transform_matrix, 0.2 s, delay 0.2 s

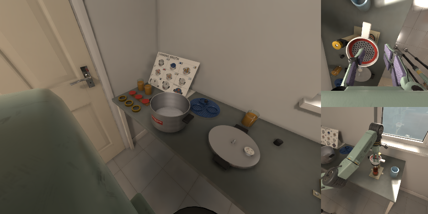R 647 -398 303, 4 -1 -100, -97 -23 -4, 52. Base. Camera 217 59 548, 55 53 -65, 69 -72 0
matrix: 0.225 -0.974 0.039 0.647 -0.974 -0.225 -0.010 -0.398 0.019 -0.036 -0.999 0.303; gripper: 0.052
base: 0.000 0.000 0.000

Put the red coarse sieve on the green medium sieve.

matrix: 0.224 -0.972 0.075 0.575 -0.974 -0.226 -0.018 -0.456 0.035 -0.069 -0.997 0.304; gripper: 0.105
